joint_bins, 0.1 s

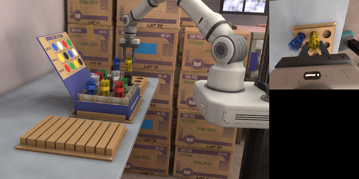R joints 52 49 73 0 58 48, 465 -521 133, 0 0 -100, -98 18 0, 38. Torso joints 544. Base. Camera 458 1178 447, -2 -96 -28, -100 1 4

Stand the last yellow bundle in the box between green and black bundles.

128 123 125 128 136 128 81 128 128 128 128
